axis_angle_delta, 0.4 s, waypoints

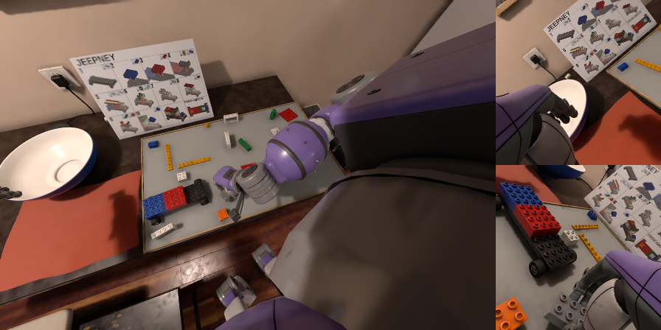R 311 -120 55, 0 0 -100, 99 16 0, 26, tips 15 25 125, 24 66 125, 6 67 125, -10 41 60. L 515 309 222, 0 0 -100, -87 50 0, 96, tips 15 12 123, 21 -106 124, 4 -106 125, -13 -107 122. Base. Head -41 61. Camera 122 -43 580, 37 -32 -87, -66 -75 0

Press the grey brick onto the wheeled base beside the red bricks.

right position: 0.0 0.0 0.9; rotation: -0.88 0.26 -0.39 0.1; gripper: 1.2; thumb: 0.2 1.9 -0.5; index: -0.1 -1.0 -0.3; middle: -0.1 -0.9 -0.3; ring: 0.0 0.1 -0.3
base: 0.0 0.0 0.0
